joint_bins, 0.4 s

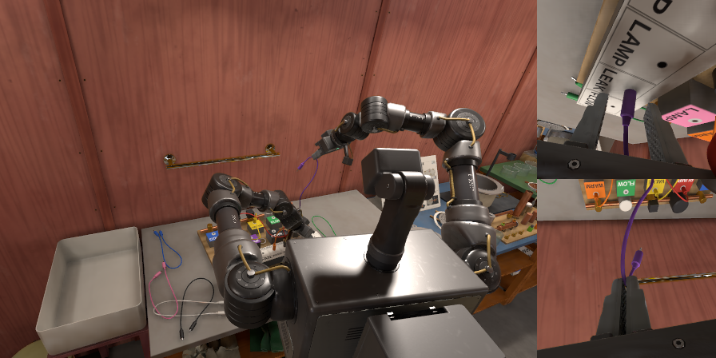R joints 131 19 -100 98 -63 6 148, 602 -54 445, 57 30 -77, -47 88 0, 3. L joints 91 10 -115 92 -30 -15 110, 582 -63 77, 33 -53 -78, 85 53 0, 40. Torso joints 720. Camera -329 333 922, 84 -19 -51, -18 -98 7

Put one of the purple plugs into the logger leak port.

128 128 128 129 128 128 128 0 161 141 139 158 107 138 150 106 128
